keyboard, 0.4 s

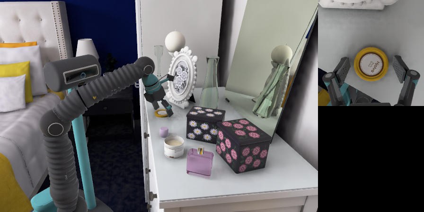R 15 437 950, 31 92 25, 62 0 -78, 84. Camera 1417, 0 40 92, 100 1 0

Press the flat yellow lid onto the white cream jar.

> x22
